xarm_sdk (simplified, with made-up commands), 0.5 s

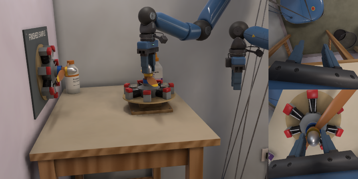R 571 33 171, 0 0 -100, 67 74 0, 42. L 220 130 101, 0 0 -100, 30 95 0, 49. Base. Camera 765 1231 396, -10 -96 -25, -99 12 -4
right.set_servo_cartesian([571.4, 32.7, 171.0, 180.0, 0.1, 137.6])
right.set_gripper_position(382)
left.set_servo_cartesian([220.5, 130.4, 101.2, -179.9, -0.1, 162.5])
left.set_gripper_position(446)
base.move(0.0, 0.0, 0.0)

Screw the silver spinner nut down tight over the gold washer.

right.set_servo_cartesian([572.0, 31.9, 171.2, 180.4, 0.2, 205.7])
base.move(-0.1, 0.0, 0.0)
